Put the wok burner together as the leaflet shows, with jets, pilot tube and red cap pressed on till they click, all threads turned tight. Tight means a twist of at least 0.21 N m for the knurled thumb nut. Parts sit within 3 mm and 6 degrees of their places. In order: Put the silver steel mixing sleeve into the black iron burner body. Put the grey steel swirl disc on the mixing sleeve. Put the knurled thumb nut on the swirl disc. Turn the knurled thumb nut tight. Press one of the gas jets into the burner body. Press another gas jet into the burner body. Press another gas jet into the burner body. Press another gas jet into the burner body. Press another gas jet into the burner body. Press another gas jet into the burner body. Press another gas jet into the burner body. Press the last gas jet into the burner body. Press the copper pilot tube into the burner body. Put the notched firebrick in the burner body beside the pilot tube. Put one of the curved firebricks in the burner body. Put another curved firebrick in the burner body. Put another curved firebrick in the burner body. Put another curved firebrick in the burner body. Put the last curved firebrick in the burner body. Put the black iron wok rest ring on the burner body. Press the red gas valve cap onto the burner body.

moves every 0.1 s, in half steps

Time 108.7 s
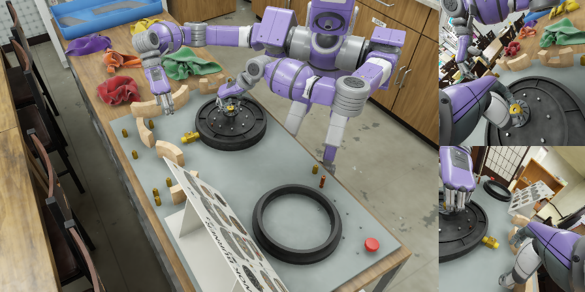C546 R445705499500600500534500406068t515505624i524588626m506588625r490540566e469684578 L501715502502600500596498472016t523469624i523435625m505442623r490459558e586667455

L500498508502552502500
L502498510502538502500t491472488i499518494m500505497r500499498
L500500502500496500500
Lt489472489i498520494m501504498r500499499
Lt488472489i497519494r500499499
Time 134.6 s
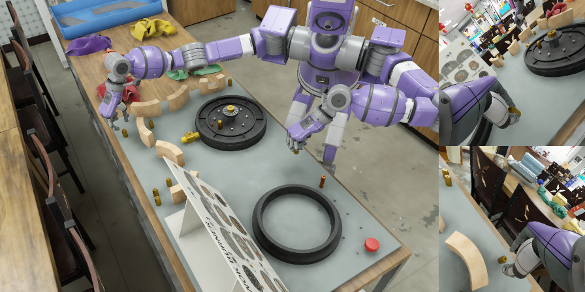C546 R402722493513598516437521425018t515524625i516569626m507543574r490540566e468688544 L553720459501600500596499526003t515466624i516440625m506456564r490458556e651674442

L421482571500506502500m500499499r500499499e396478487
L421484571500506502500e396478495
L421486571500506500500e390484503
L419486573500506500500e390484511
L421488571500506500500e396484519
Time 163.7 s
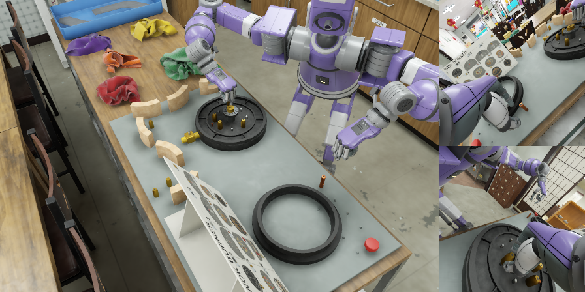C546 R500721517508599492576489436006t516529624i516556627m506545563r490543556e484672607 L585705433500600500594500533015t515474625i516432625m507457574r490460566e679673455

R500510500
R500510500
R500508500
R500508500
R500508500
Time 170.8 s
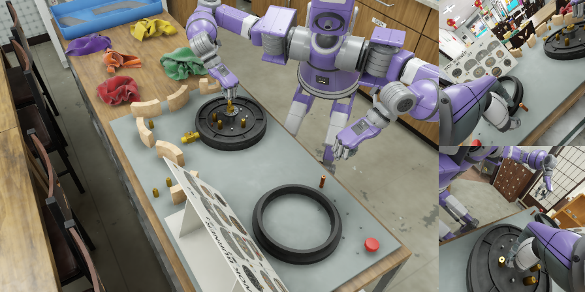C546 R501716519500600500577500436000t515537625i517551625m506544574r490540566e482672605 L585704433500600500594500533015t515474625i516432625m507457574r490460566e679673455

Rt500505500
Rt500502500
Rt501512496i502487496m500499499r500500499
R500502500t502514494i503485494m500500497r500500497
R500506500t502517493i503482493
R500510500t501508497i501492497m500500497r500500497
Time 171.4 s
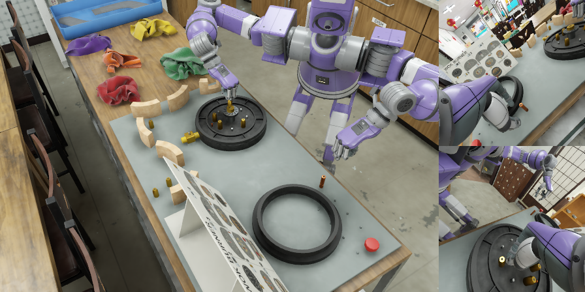C546 R501716519500600500577500436000t515541624i519550625m506544571r490540563e482672605 L585704433500600500594500533015t515474625i516432625m507457574r490460566e679673455

R500510500t500503499i499496499m500500497r500500497
R500508500m500500497
R500508500t501503499i501497499m500500497r500501498
R500508500
R500510500
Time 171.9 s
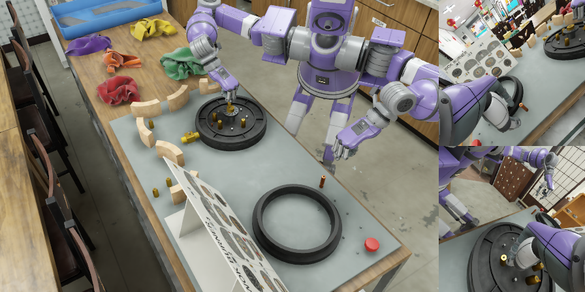C546 R501719519500600500577500436000t515540624i518551626m506544567r490541560e482672605 L585705433500600500594500533015t515474625i516432625m507457574r490460566e679673455

R500510500t501507497i501493497m500500501r500500501
R500500500m500500502
Rr500500502
Rt501507498m500500502
Ri500492497
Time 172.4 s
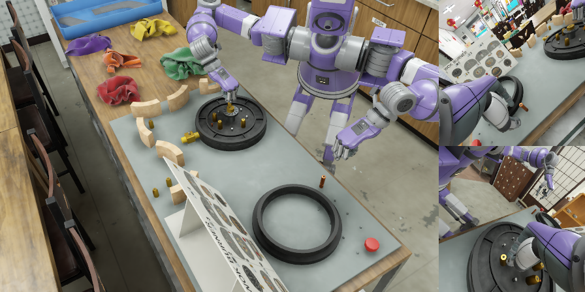C546 R501719518500600500577500436000t514540624i518551625m506544569r490541562e482672605 L585705433500600500594500533015t515474625i516432625m507457574r490460566e679673455

hold
hold
R500502502
R500508502500502500500
R500514502
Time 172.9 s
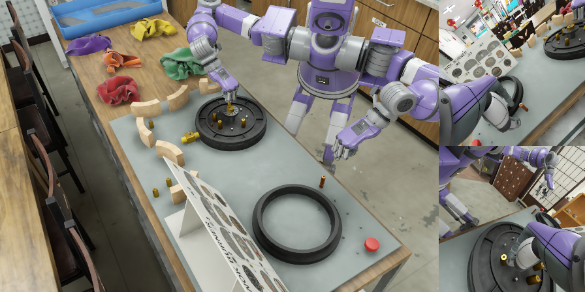C546 R501720519500600500576500435000t514540624i517551625m506544570r490541562e482671605 L585705433500600500594500533015t515474625i516432625m507457574r490460566e679673455

R498518502
R500520502r500500501
Rt503507498m500500501
hold
hold
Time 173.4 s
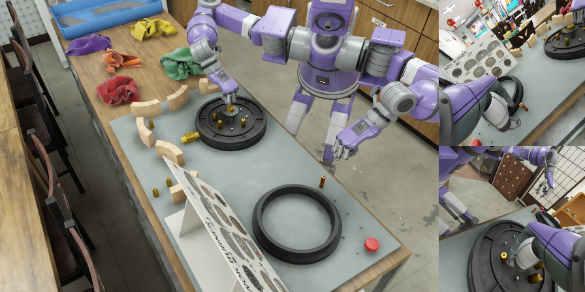C546 R500722518500600500576500435000t513541624i517551625m506544571r490541563e482671605 L585705432500600500594500533015t515474625i516432625m507457574r490460566e679673455

R502512504
hold
R500514504
R500514506
R502514506
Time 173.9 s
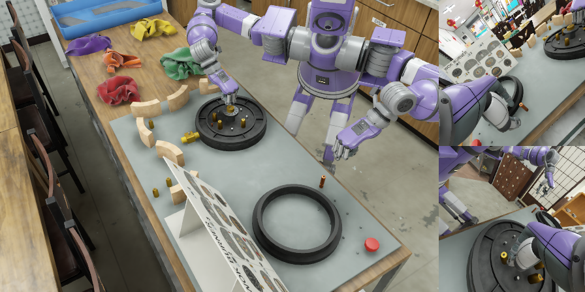C546 R500722518500600500576500435000t513541624i517551625m506544571r490541563e482671605 L585705433500600500594500533015t515474625i516432625m507457574r490460566e679673455

hold
hold
R500516506
R500518506
R500520506
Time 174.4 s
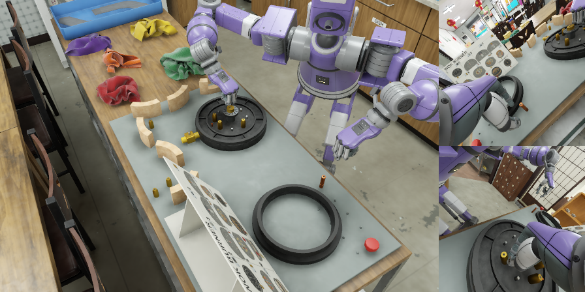C546 R500722518500600499576500435000t513541624i517551625m506544571r490541563e482671605 L585705433500600500594500533015t515474625i516432625m507457574r490460566e679673455

R500520506
hold
hold
R502516508
Rt503509498i502489497
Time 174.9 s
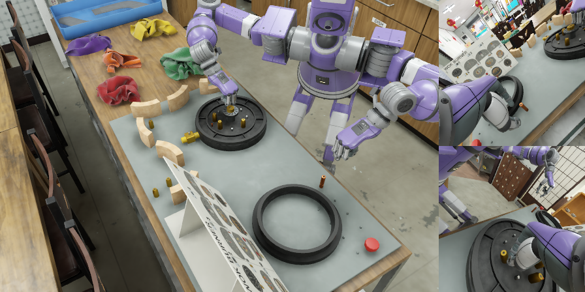C546 R500723518500600499576500435000t513541624i517552625m506544571r490541563e482671605 L585705432500600500594500533015t515474625i516432625m507457574r490460566e679673455

Rt503510497i502488496m500500499r500500499
Rt503511497i502487496
R504510508t503511496i502485494
R504496508t504513496i503485494m500500499
R502482510t504512496i503483493
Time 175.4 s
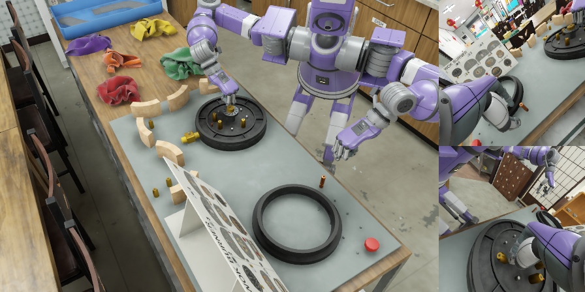C546 R501722519500600500576500435000t511545623i518547624m506544570r490541562e482671605 L585705432500600500594500533015t515474625i516432625m507457574r490460566e679673455

R500474506t504500501i500499500
R500474500t504497502i498504501m500500502r500500501
R500482498m500500503r500500502
R500490500t507513496i502487495
R500494500t508520492i504479491m500500499r500500499
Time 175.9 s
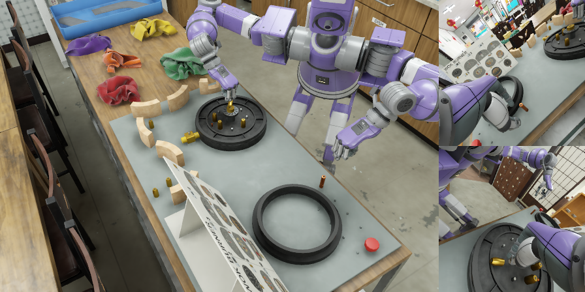C546 R500717519500600500576500435000t509544624i518549625m506544572r490541564e483671605 L585704433500600500594500533015t515474625i516432625m507457574r490460566e679673455

Ri503480491m500500497
Rt506498501i499503501r500500497
Rm500499500r500500501
Rt506496501i500506502m500500503r500500502
Rm500500504r500499504
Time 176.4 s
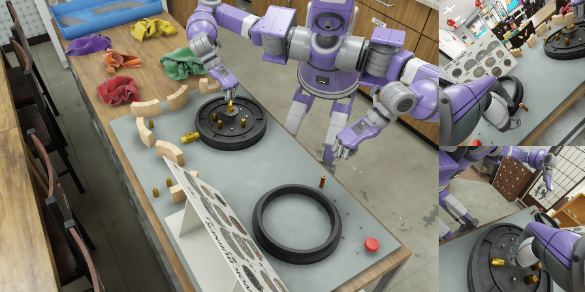C546 R500717519500600500576500435000t508544623i518548625m506543570r490541563e483671605 L585704433500600500594500533015t515474625i516432625m507457574r490460566e679673455

Rt506499500i501502500
Rt505500500
Rt505499501
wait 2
Rt504500500i500506502
Rt504499500
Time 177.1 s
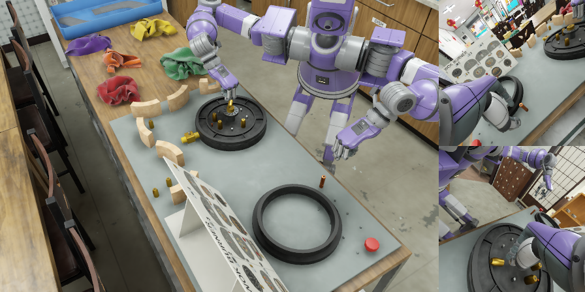C546 R500717519500600500576500435000t509543623i519547624m506544573r490540565e483671605 L585705433500600500594500533015t515474625i516432625m507457574r490460566e679673455

hold
Rt504500500i501503501
hold
Rt504502500i501501500m500500499r500501499
Rt503501500i500501500m500500498r500501498
hold
Rt503500500i500503501
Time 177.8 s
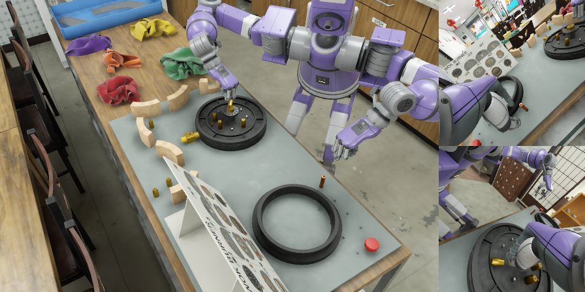C546 R500717519500600500576500435000t510543623i520547624m506544572r490541564e483671605 L585705433500600500594500533015t515474625i516432625m507457574r490460566e679673455

hold
hold
Rt503501500
hold
hold
Rm500500499
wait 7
Rt502500500
hold
hold
Ri501502501r500500499
hold
Rt503501499i501501500
R500500500498500500500t502502500m500500499r500500499
R504500506492492504500t502498501i500503501m500500499r500500499
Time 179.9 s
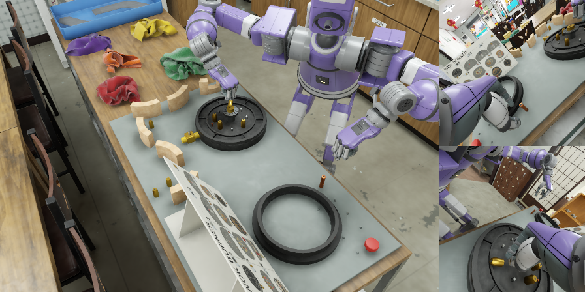C546 R500717519500600500576500435000t510543622i521549625m506544570r490541562e483671605 L585705433500600500594500533015t515474625i516432625m507457574r490460566e679673455

R506500516486484512500t501489501i498511502m500500502r500500502
R506500520482480516500t502481501i498518501m500500504r500499504
R506502520478476516500t501483501i497516500m500500504
R506502518476474514500
R506502518478476512500t501497501i497505499m500500501
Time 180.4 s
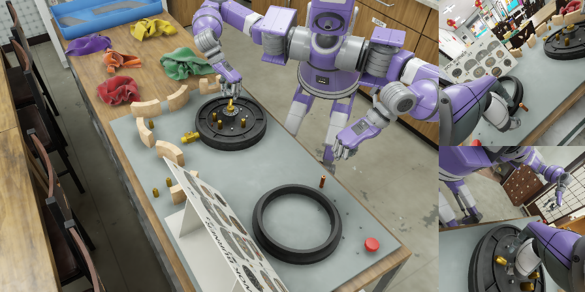C546 R502717523489597480587500451015t512525624i518568627m506543574r490540566e491670614 L585705433500600500594500533015t515474625i516432625m507457574r490460566e679673455

R504502520476476512500
R504502520474476512500t501501500
R504502520476476510500t501501500
R504502520476476508500t501501500e536528528
R502502516480482506500t501500500
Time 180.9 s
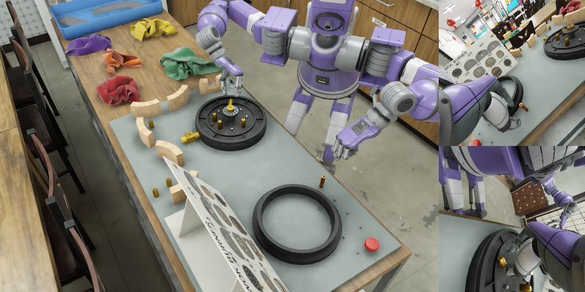C546 R503717527488589455596499472015t514526624i516568626m506543574r490540566e501674623 L585704433500600500594500533015t515474625i516432625m507457574r490460566e679673455

R502502512488488504500t501500500i499500499
R502502506496494502500t501500500
Ri499500500
R500500500500500500500
hold
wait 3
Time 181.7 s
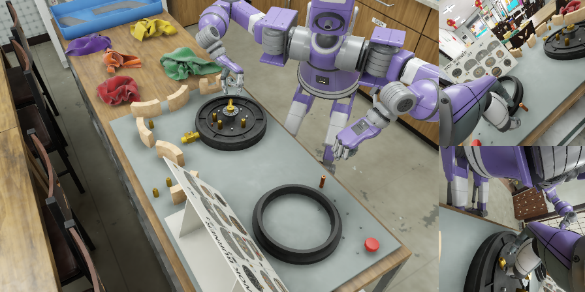C546 R503718529489586450597500478015t515526624i515569626m506543574r490540566e504676625 L585705433500600500594500533015t515474625i516432625m507457574r490460566e679673455

R496518492
R494534484500498502500t501502500i500496500
R494536480t500504500i500494500
R494532482i500494500
R498520490t500504500i500493500
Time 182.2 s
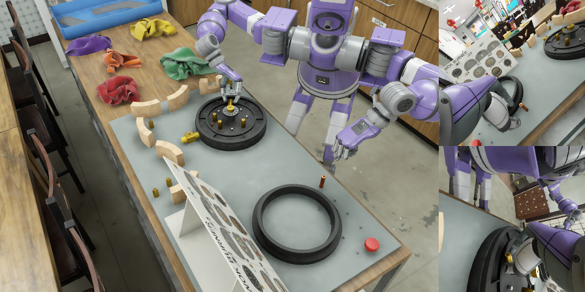C546 R502724525489586450598500478011t515528624i515565626m506543574r490540566e499676622 L585705433500600500594500533015t515474625i516432625m507457574r490460566e679673455

R500506498t500504500i500494500
hold
Rt501500500
Rt501510497i502486495m500500499r500500499
Rt502520493i504476490m500500497r500500497
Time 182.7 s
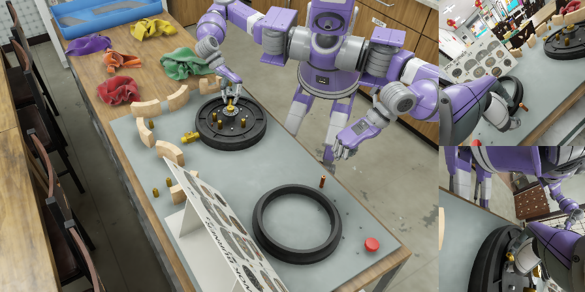C546 R502726525488586450598500478006t515530624i515559626m506543574r490540566e499676622 L585705433500600500594500533015t515474625i516432625m507457574r490460566e679673455

Rt503528489i506471486
Rm500500497r500500497
Rt505527489i499472486m500500497r500500497
Rt508527489m500500497
R500496498i505473487m500500497r500500497
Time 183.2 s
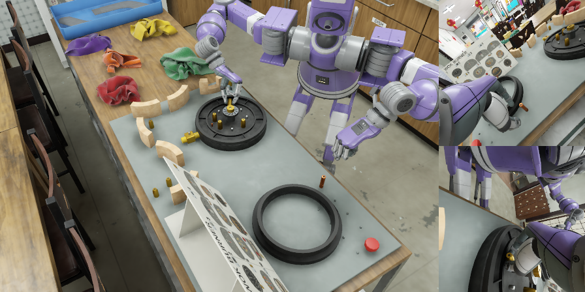C546 R502726525488586450598500478004t513532624i517558626m506544569r490540561e499676622 L585705433500600500594500533015t515474625i516432625m507457574r490460566e679673455

R500480500
R500460500502502498500m500500497r500501497
R502450492508508498500
R502448484512518496500
R504456478518526494500t501527489m500500497r500501499
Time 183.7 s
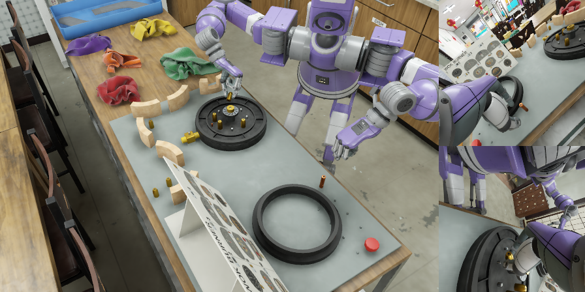C546 R502715523486588455596500472004t518532624i516558626m506544566r490541557e497674620 L585705433500600500594500533015t515474625i516432625m507457574r490460566e679673455

R504468474520528492500
R504474470520530490500
R504476468520532488500m500501499r500501499
R504480466518530488500
R504482466518530488500
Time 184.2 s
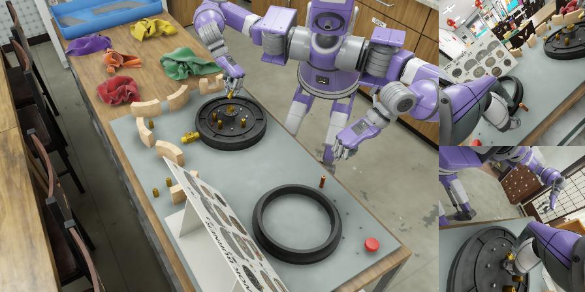C546 R503709517485596476586500448004t518532624i516558626m507544563r490542556e486671609 L585705433500600500594500533015t515474625i516432625m507457574r490460566e679673455

R502484464518532486500
R502484464516532484500
R504486464516530484500t500527489r500501500
R504488464516530482500
R502488464514532482500
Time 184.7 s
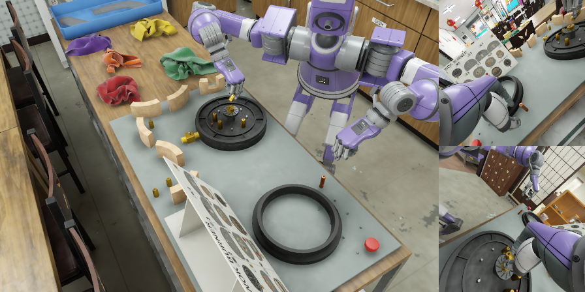C546 R505704507496600497565500424004t517532624i516558626m507545563r490543556e476674595 L585704433500600500594500533015t515474625i516432625m507457574r490460566e679673455

R502488464512530482500
R502488466510530482500
R500490464510532480500
R500490466510530480500
R502490464508530478500
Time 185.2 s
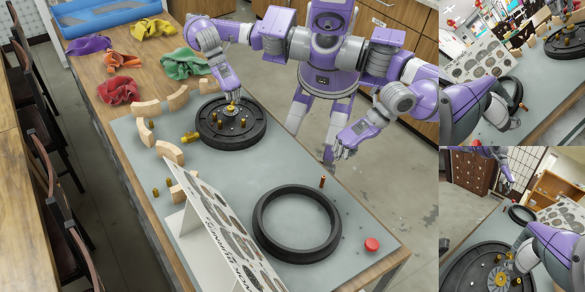C546 R506701497515599507541500409004t517532624i516558626m507545563r490543556e471678583 L585705433500600500594500533015t515474625i516432625m507457574r490460566e679673455

R502490466506530478500
R502492466506530478500
R502492466506532478500
R502492466504532478500
R502492468500530478500
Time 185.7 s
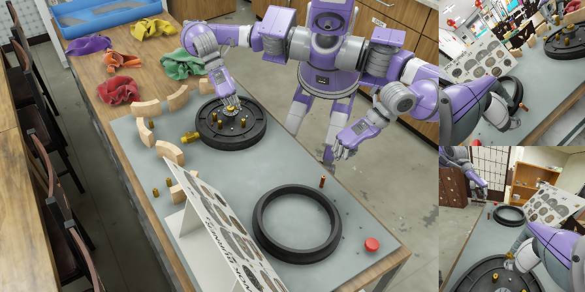C546 R508699488538592505512501401004t517532624i516558626m507545563r490543556e469681577 L585705433500600500594500533015t515474625i516432625m507457574r490460566e679673455

R502494468500530478500t500527489i506472487
R502496468500530476500
R502496468498530478500
R502498468496530478500
R504502470494530478500e502494508
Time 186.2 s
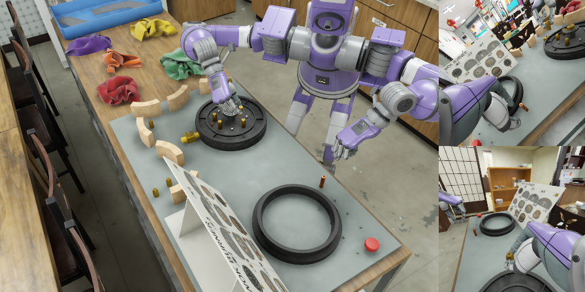C546 R509697478556582491484501401004t514532624i516558626m507545563r490543556e469682576 L585705433500600500594500533015t515474625i516432625m507457574r490460566e679673455

R502508474496522484500
R502510480496514490500
R502512488
R500508494500504500500
R500504498500502500500
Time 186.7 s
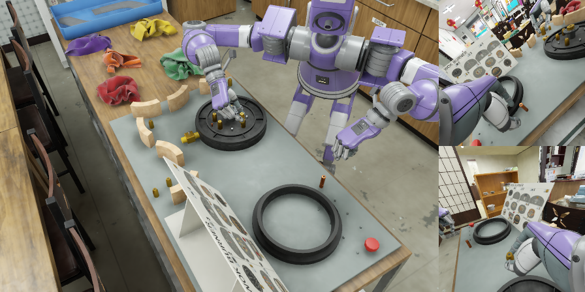C546 R510699473562577482472501404004t514532624i516558626m507545563r490543556e469682576 L585705433500600500594500533015t515474625i516432625m507457574r490460566e679673455

hold
hold
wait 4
B500501497
B501504488
B503507475
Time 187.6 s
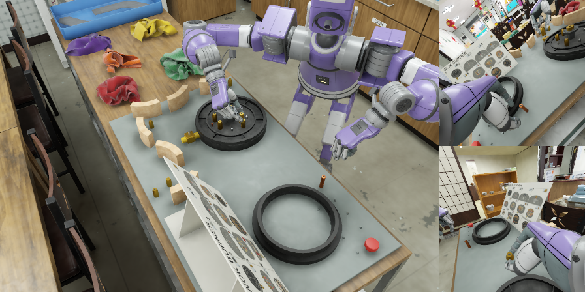C546 R509700474562576481470500405004t514532624i516558626m507545563r490543556e470682578 L584704433500600500595500532015t515474625i516432625m507457574r490460566e678673454

B505511461
B507514451
B508517441
B509519435
Rt504526489i506471486 B510521428
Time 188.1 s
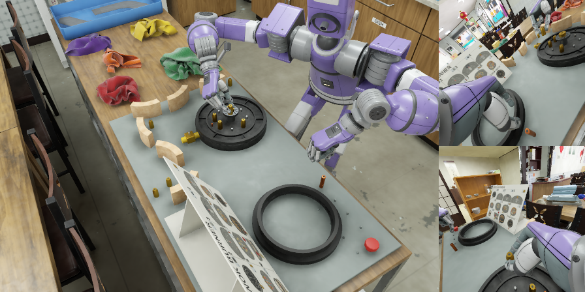C546 R501700485557576471454500411004t514532624i516558626m507545563r490543556e481682596 L567705431500600500599500515015t515474625i516432625m507457574r490460566e661673433

B510521427
B510520427
B510520429
B509519434
B508517440
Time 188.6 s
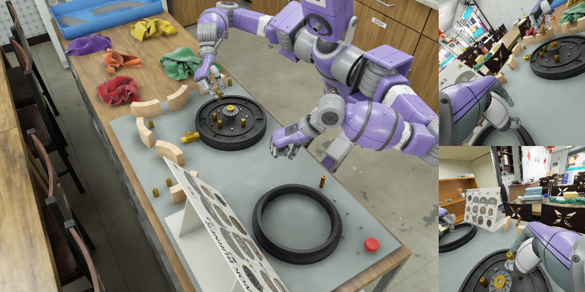C546 R490700506546576455430500429004t514532624i516558626m507545563r490543556e502682616 L538705435500600500599500485015t515474625i516432625m507457574r490460566e631673410

B506514450
B504511462
B503507474
B502504486
hold
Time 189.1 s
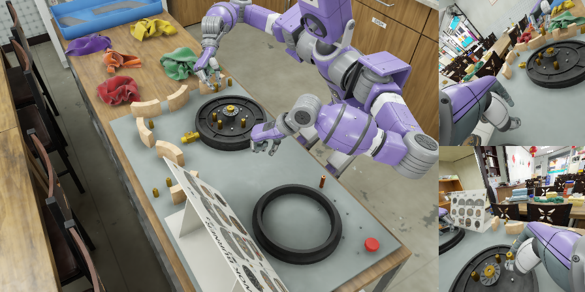C546 R488700516540577449421500439004t514532624i516558626m507545563r490543556e514682624 L526705439500600500596500472015t515474625i516432625m507457574r490460566e615673403

hold
hold
hold
hold
R506512494502500498500
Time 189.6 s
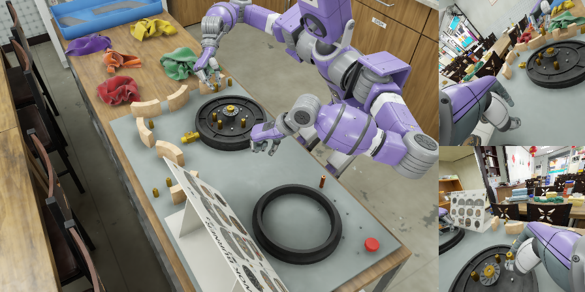C546 R488700516540577450421501438004t514532624i516558626m507545563r490543556e514682624 L526705439500600500596500473015t515474625i516432625m507457574r490460566e615673403

R510526488
R508544490504500496500
R502558496504500496500
R500564498
R502560500
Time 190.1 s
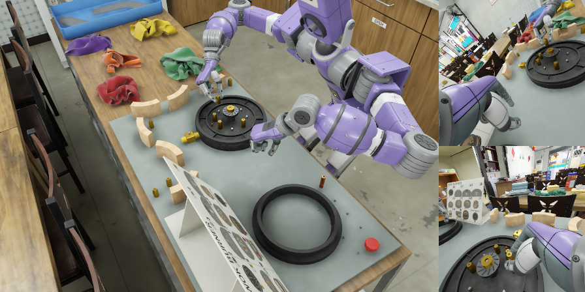C546 R490714514542577452421504438004t515532624i516558626m507545563r490543556e514685623 L526705439500600500596500473015t515474625i516432625m507457574r490460566e615673403

R502548500
R500532500
R498514500
R500504500
hold
hold
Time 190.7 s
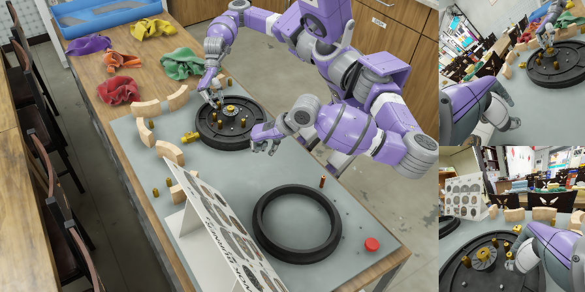C546 R490720514542577452421504438004t515532624i516558626m507545563r490543556e514686623 L526705439500600500596500473015t515474625i516432625m507457574r490460566e615673403

hold
hold
Rt505526489
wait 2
R500502502
R498506502
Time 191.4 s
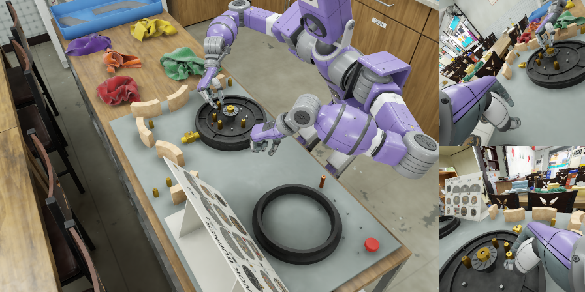C546 R490720514542577452421504438004t516532624i516558626m507545563r490543556e514686623 L526705439500600500596500473015t515474625i516432625m507457574r490460566e615673403

R498508502
R500508500
R500508500
R500508500t502526489
R500510500
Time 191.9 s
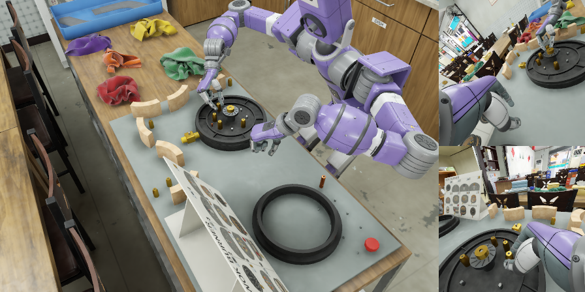C546 R489722514542577451421504438004t517532624i516558626m507545563r490543556e515687624 L526704439500600500596500473015t515474625i516432625m507457574r490460566e615673403

R500500500
hold
hold
hold
Rt500526489
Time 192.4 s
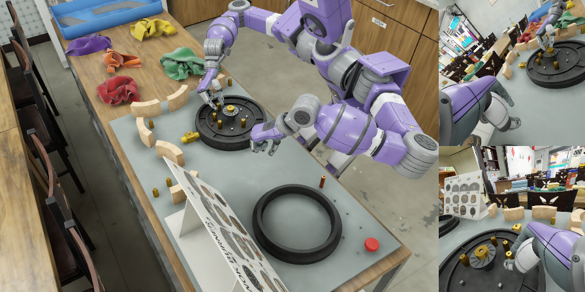C546 R489722514542577452421504438004t517532624i516558626m507545563r490543556e514687623 L526705439500600500596500473015t515474625i516432625m507457574r490460566e615673403

hold
R500500500
R500496500
R500490500
R500490500
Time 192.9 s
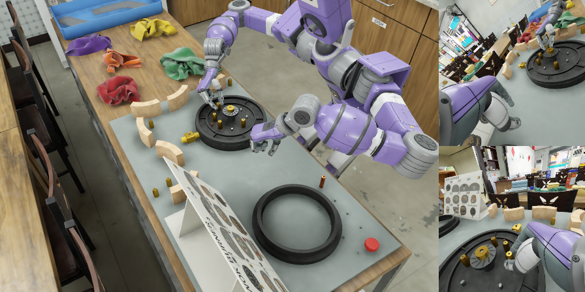C546 R489721514542577452421504438004t516532624i516558626m507545563r490543556e514686623 L526705439500600500596500473015t515474625i516432625m507457574r490460566e615673403

R500492500
hold
hold
hold
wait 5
R502504502500500504500
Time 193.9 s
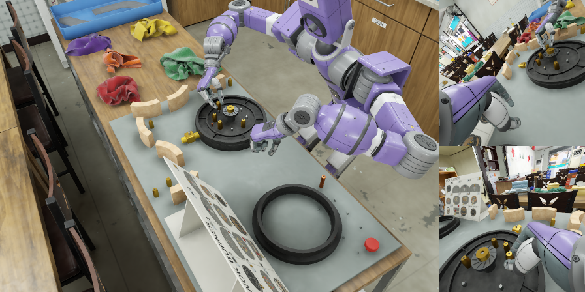C546 R489720514542577452421504438004t516532624i516558626m507545563r490543556e514686623 L526705439500600500596500473015t515474625i516432625m507457574r490460566e615673403

R502506502500500506500
R500508502
R500510500t500526490
R500510500
R500508500
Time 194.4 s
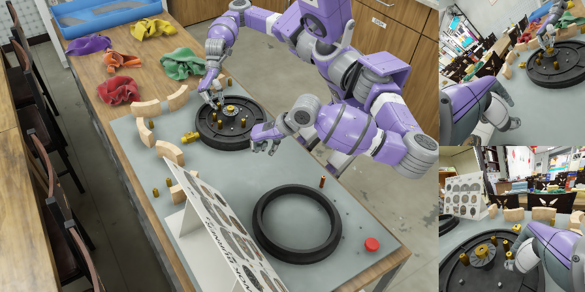C546 R490722515540578451421502438004t516532624i516558626m507545563r490543556e515686624 L526704439500600500596500473015t515474625i516432625m507457574r490460566e615673403

R500500500
hold
hold
hold
hold
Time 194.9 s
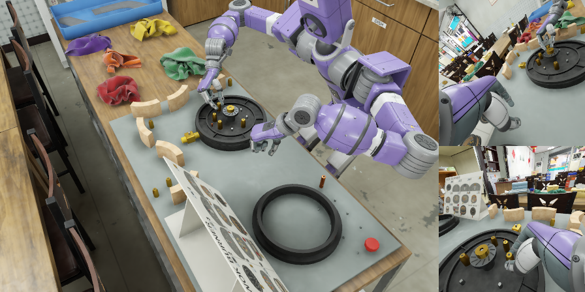C546 R490722515540578452421502438004t514532624i516558626m507545563r490543556e515686624 L526705439500600500596500473015t515474625i516432625m507457574r490460566e615673403

hold
R498496500
R500492500
R500490500
R500492500t504527489
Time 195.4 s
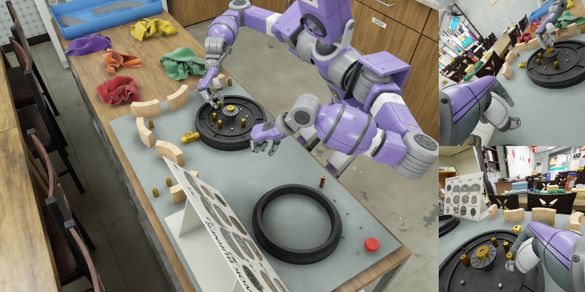C546 R490720515540578452421502438004t513532624i516558626m507545563r490543556e515686624 L526705439500600500596500473015t515474625i516432625m507457574r490460566e615673403

hold
R500498500
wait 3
Rt505527489i505472487
hold
hold
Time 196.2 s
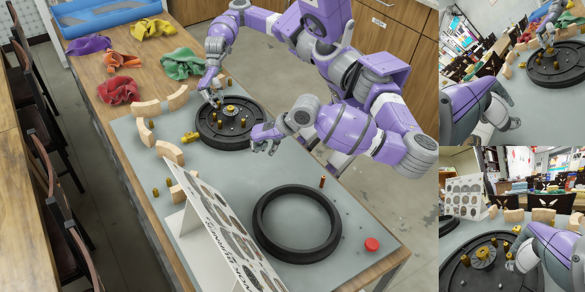C546 R490720515540578452421502438004t513532624i517558626m507545563r490543556e515686624 L526705439500600500596500473015t515474625i516432625m507457574r490460566e615673403

R500502498500500496500
R498504494502500492500
R498506492502500490500t506527489
R498508496
R500510500
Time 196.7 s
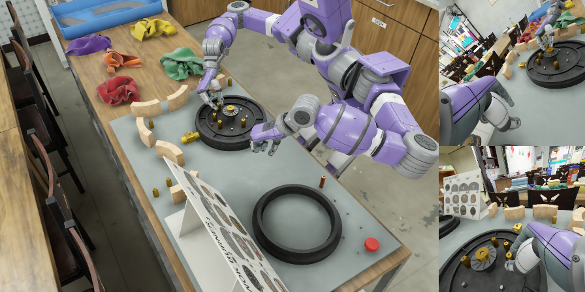C546 R489721513544576452422507438004t514532624i517558626m507545563r490543556e513687622 L526705439500600500596500473015t515474625i516432625m507457574r490460566e615673403

R500510500
R500510500
R500500500
hold
hold
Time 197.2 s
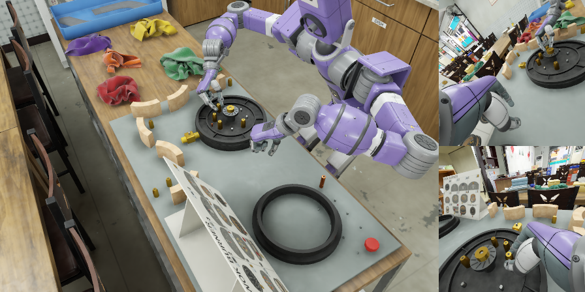C546 R489722513544576452421507438004t516532624i517558626m507545563r490543556e513688622 L526705439500600500596500473015t515474625i516432625m507457574r490460566e615673403

hold
hold
hold
hold
R500496502
R500492502
